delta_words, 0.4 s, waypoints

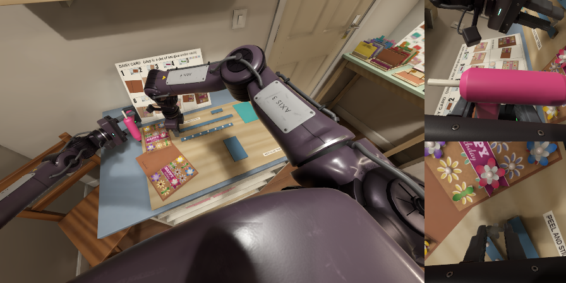R -171 549 438, 0 100 1, 2 -1 100, 24. L -338 455 435, 61 11 78, 8 98 -19, 48. Base. Head -23 55. Camera 598, 0 82 57, 100 0 0

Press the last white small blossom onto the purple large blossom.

R left 26 up 6 near 88 tipnear 1 cw 12 close 4 L left 16 up 1 near 2 ccw 1 close 1 B500500500
